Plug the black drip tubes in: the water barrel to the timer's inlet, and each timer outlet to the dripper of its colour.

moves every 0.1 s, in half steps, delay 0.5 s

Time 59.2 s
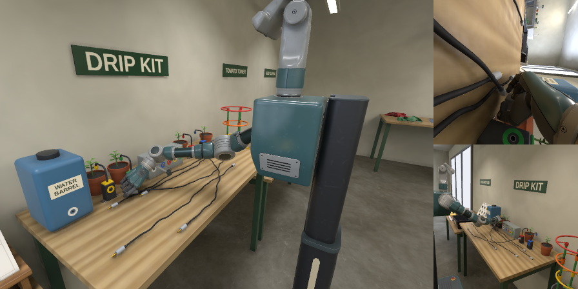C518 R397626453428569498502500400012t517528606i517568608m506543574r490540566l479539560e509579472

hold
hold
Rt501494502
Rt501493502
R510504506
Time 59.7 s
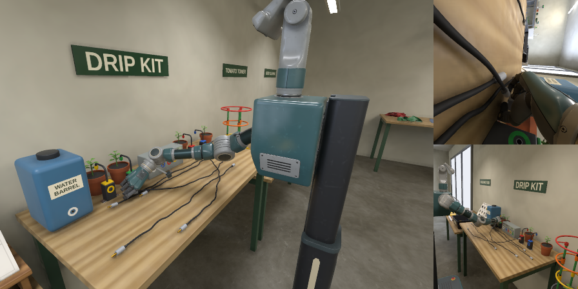C518 R397627453428569498502500400013t516527606i517568607m506543574r490540566l479539560e509579472

R518502505t501494501i500500501
R529502508t501502499i501495499m500500499r500500498l500501498
R536502511t501509497i502489496m501500497r500500497l501500497
R533504507t502515494i503486493r500500497l501500497
R526502503t501509497i501491497m500500497r500500497l501501497
R517502501t499492503i498510504m500500502r500500502l500500502
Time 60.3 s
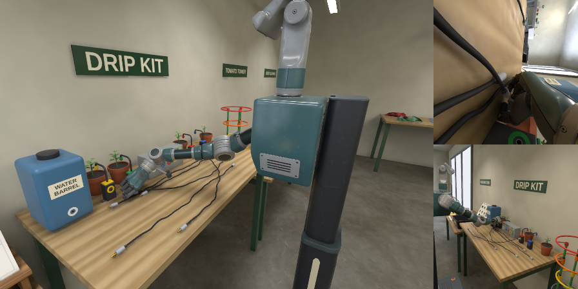C518 R398627453428569498502500400014t517526606i517568607m506543574r490540566l479539560e510580473

Rt499489504i498512504r500500502l500500502
Rt499489503i498512503l500499502
Rt500495501i499508502m500500502r500500502l500500502
hold
hold
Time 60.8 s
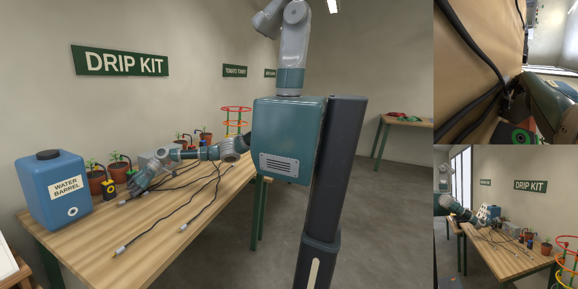C518 R404627455428569499502500400003t518534604i518560605m506543570r490540562l479540556e517584477

hold
R505504496i500501501
R507506496t502500500
Rt502501500i500500501
hold
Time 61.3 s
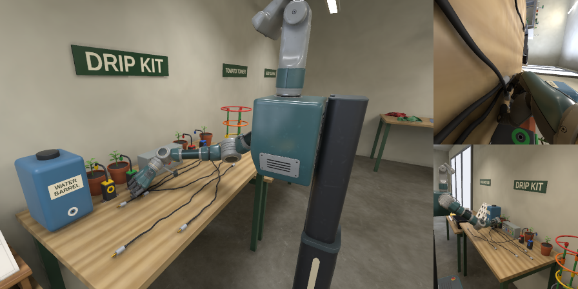C518 R405627455428569498502500400019t516524606i517571608m507543574r490540566l479539560e517584477

Rt501502501i500499501
Rt501502500
Ri500498500
Rt501502500
hold
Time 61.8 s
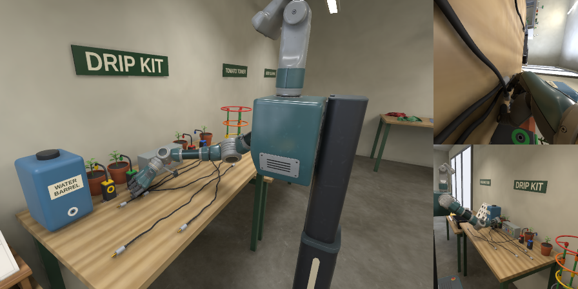C518 R405627455428569498502500400018t517523606i517571608m507543574r490540566l479539560e517584478

Ri500498500
hold
Ri500497499
hold
Rt502501499
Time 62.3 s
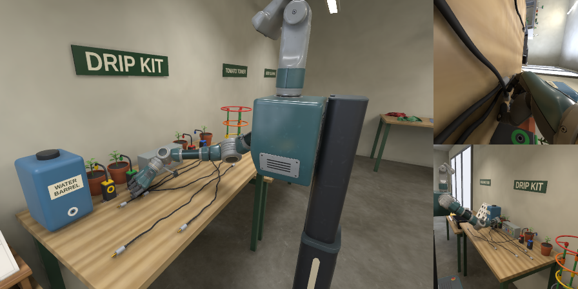C518 R405627455428569498502500400016t517526607i517570609m507543574r490540566l479539560e517584478

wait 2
Rt501500500
hold
Rt501499500
hold
Rt500499501i500498500
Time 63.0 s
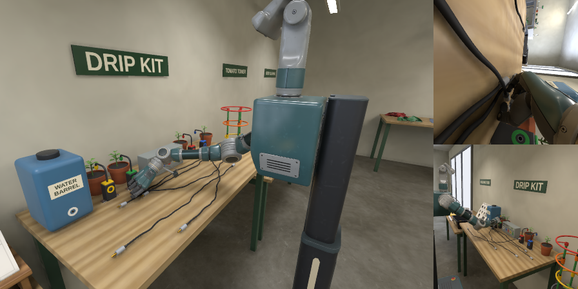C518 R405627455428569498502500400014t518526605i517568608m507543574r490540566l479539560e517584478

Rt500499501
hold
hold
Rt500499501
hold
Ri500499499
Rt500499501
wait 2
Rt501498501
R504504499t501504501i501495501
R502502499
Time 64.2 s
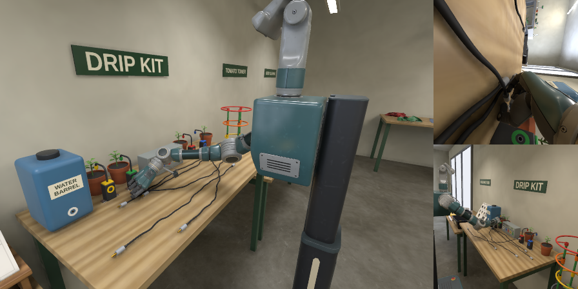C518 R405627455428569498502500400014t517526606i517568607m507543574r490540566l479539560e517584478

R502500499
Rt501503500i501495500
Ri500495500
Rt500502500i500495500
Rt500503500i500495500
Rt500503500i501494500
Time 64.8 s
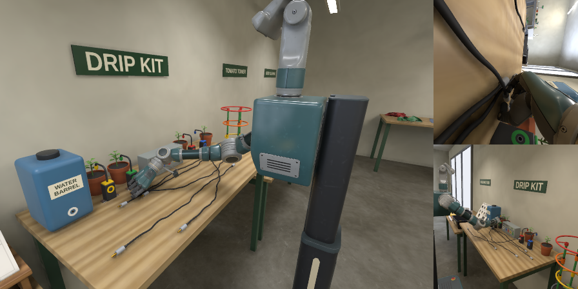C518 R405627455428569498502500400010t517529607i518565608m507543574r490540566l479539560e517584478

Rt501502498i501496498r500500499
Rt501511494i502488493m500500497r500500497l500500498
Rt502519489i504481487
Rt503521488i505480486m500500497r500500497l501500497
Rm500500497r500500497
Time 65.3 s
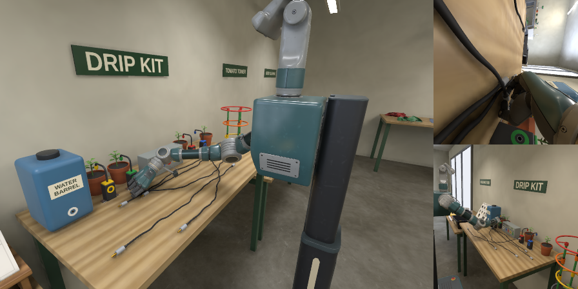C518 R405627455428569498502500400004t517532607i518560609m507543574r490540566l479539560e517584478

Rm500500497r500500497l501501497
Rm500500497r500500497
Ri504479486m500500497r500500497l500500498
Rm500500497r500500497l500500498
hold
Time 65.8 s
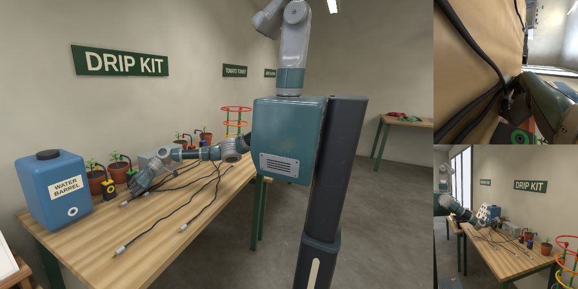C518 R405627455428569498502500400001t518535605i518559608m507543571r490540563l479539557e517584478

Rt502519489i504479486m500500497r500501498l500501498
hold
hold
Rm500501499r499501499l500501499
hold
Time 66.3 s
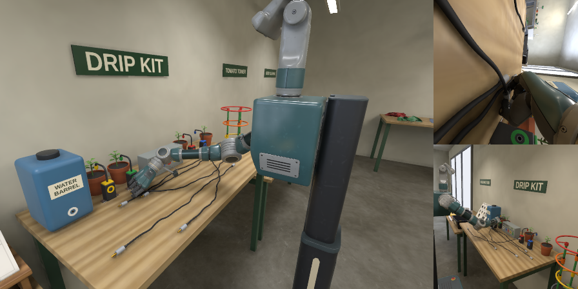C518 R405627455428569498502500400001t518535605i519559608m507543566r491540559l479540553e517584478

R502500499
R501482498501506502500m500501499r500502499e509494516
R503458497502516506500e523498529
R508428498501524510500t502516491i504481488l500500499
R516412500501530512500t502512495i503485492m500501499r500501499l500501499
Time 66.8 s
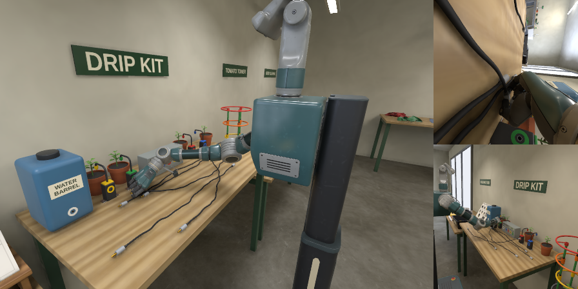C518 R405627455428569498502500400001t517535605i518559608m507544563r490541557l478542551e517584478

R526416503501534512500t501508497i502488494
R535432505501536510500t502511495i503486492
R542460509499534502500t501513493i503484490m500499501
R541480513497534497500t502516492i504483489l500499500
R528498517495532489500t502517490i504481487r500500501
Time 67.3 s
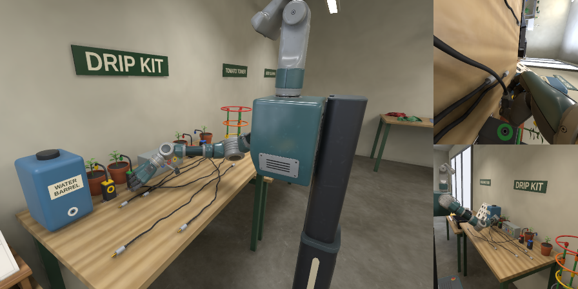C518 R406615456425565510487500401002t517535605i518559609m507545562r490543555l478542551e524583485

R506502521493528483500t503519489i504479486
R488502518491522482500t502516491i504482488
R481504514494516485500t502511495i503486492m500501499r499500499l500501500
R483504507495510491500t501509496i502489494
R489500505498506494500l501500500
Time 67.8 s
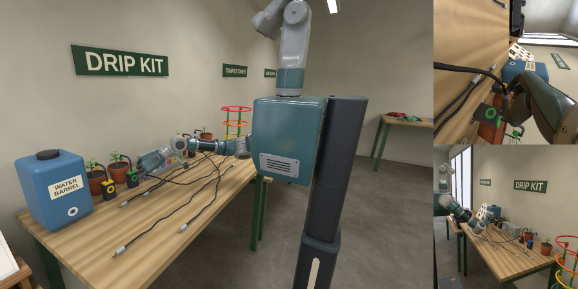C518 R416605460431565531458499409002t517535605i518559609m507545562r490544555l478542550e534586490

R494498502m500500501
hold
R499500496500500500500
hold
R501500498
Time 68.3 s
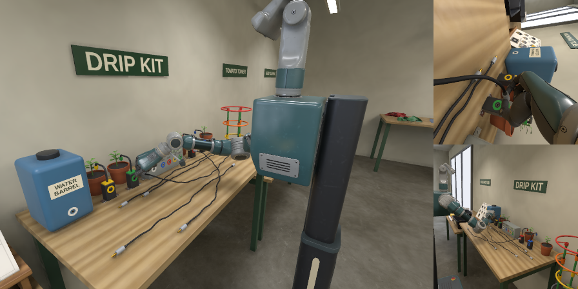C518 R413607464443574535447499415003t517534606i518559609m507546562r489544555l477542550e529585488

hold
hold
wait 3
R494512502499500496500
R487528506496500495500
R482540509496500493500
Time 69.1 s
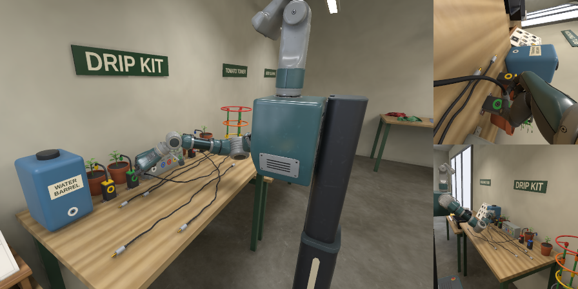C518 R412607464443574536447500415003t517534606i518559609m507546563r489544555l478542550e528585488

R482542509496500493500
R485530506496500495500
R491520505
R496508501499500498500
hold
hold
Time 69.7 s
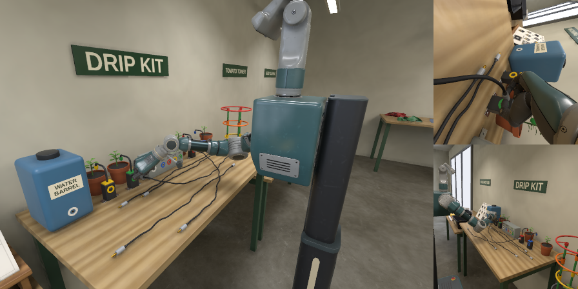C518 R409614466447578533447500415003t517534606i518559609m507546563r489544555l478542550e525584486

hold
R498502499507506509500
R496502501511510516500
R494502502508508514500t501511495i502488493r500500501l500500501
R492498502t501510495i502489493
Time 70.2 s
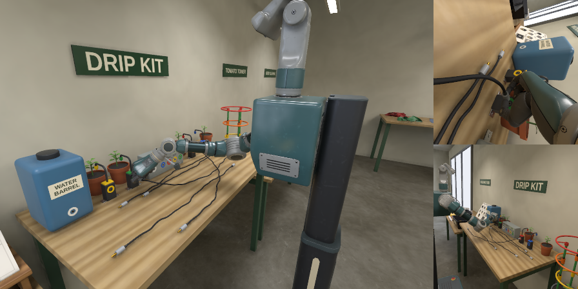C518 R408617467448579532447500415003t517534606i518559609m507546563r489544555l478542550e524584485

R490498503
R492498502
R494498502
R495498504
R497498503
